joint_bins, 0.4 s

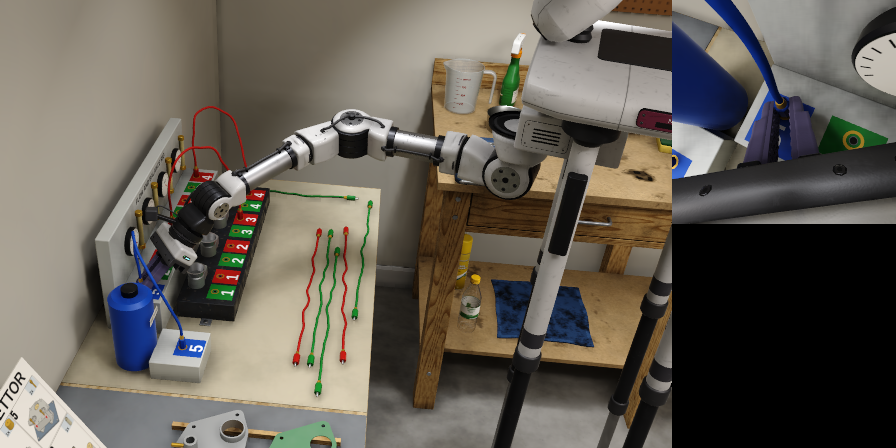R joints 5 92 -103 67 84 -36 19, 905 414 102, 45 53 -72, 76 -64 0, 12. Torso joints 661. Base. Camera 166 1473 1087, 25 -80 -55, -94 -33 5

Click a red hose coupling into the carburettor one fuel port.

128 128 128 127 128 128 127 59 128 128 128 128
